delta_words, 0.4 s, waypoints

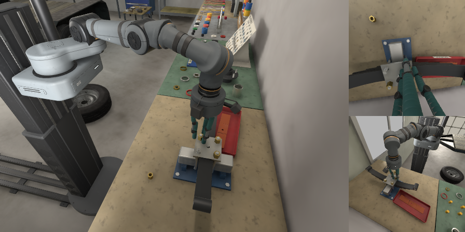R 105 512 449, 0 100 1, -42 -1 91, 30. Base. Camera 669, 1 68 73, 100 -2 0

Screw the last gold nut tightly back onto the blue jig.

R left 13 up 36 near 6 ccw 16 open 5
